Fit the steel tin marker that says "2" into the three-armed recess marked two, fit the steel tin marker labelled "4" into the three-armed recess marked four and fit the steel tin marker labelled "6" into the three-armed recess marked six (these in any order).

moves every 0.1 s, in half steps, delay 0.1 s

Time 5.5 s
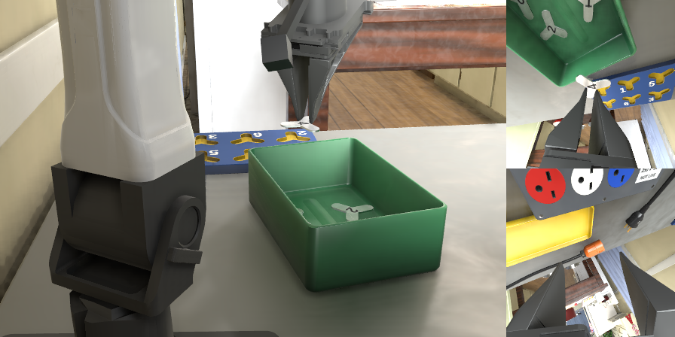C522 R641540394457572554410470467075 L514549398511595528408499540011

L498562634520400491500
L493580594512422496500
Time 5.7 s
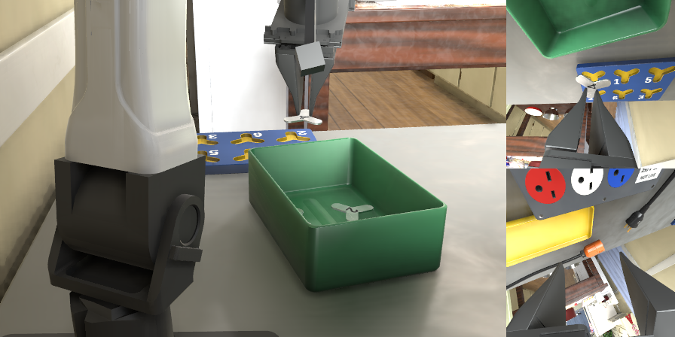C522 R641540394457572554410470467075 L514552411504594535401500511011

L492570564508450498500
L495548550506474498500
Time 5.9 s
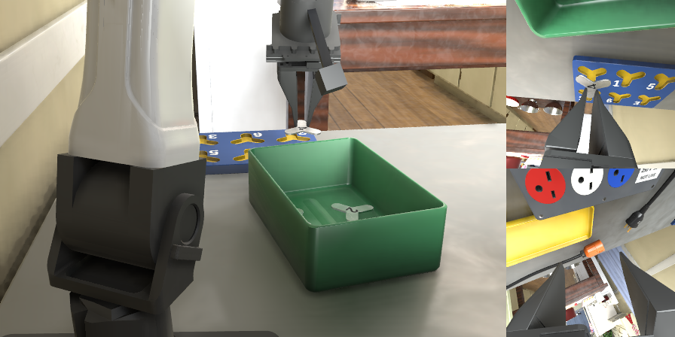C522 R641540394457572554410470467075 L513558415499594535400500497011

L499528538
hold
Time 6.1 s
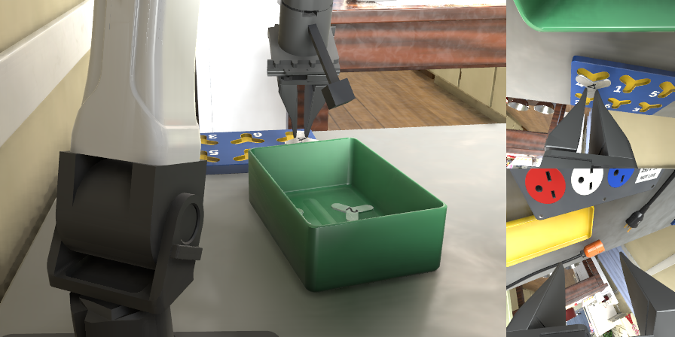C522 R641540394457572554410470467075 L513561417498593536400501493011

hold
hold
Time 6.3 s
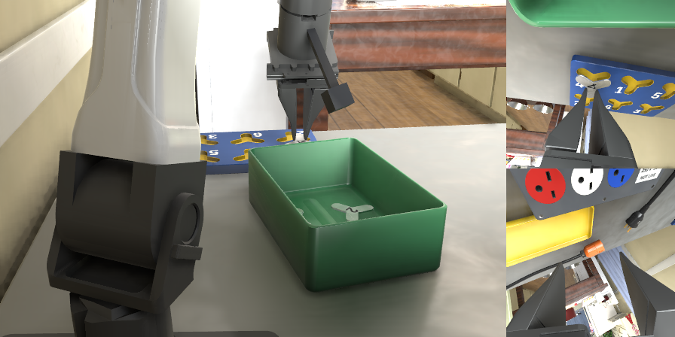C522 R641540394457572554410470467075 L513561418498593536400501493011

L499506518504496500500
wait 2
L499512518504496502500
